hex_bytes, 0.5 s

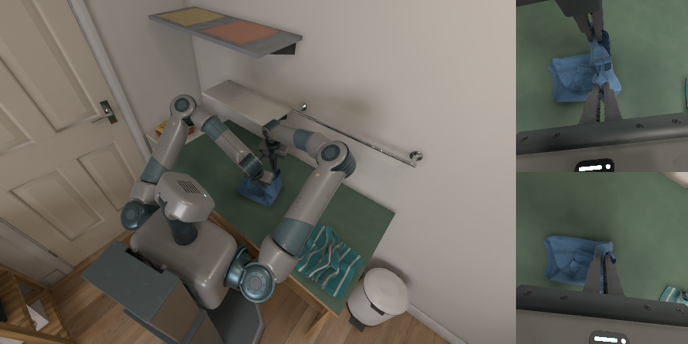R 100 838 815, 11 99 10, 89 -6 -45, 7. L 47 840 710, 25 89 39, 89 -5 -45, 8. Base. Camera 995, 1 73 68, 100 -2 0

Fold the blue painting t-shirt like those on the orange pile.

7C159E93477F8407F3F2975D59D91377A85F7D7F2D800800800
